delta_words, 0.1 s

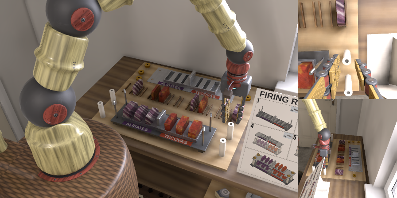R 237 834 889, 0 100 0, 88 0 -47, 32. Base. Camera 956, -5 63 77, 100 8 0

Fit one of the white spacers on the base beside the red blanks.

R down 19 B500500500
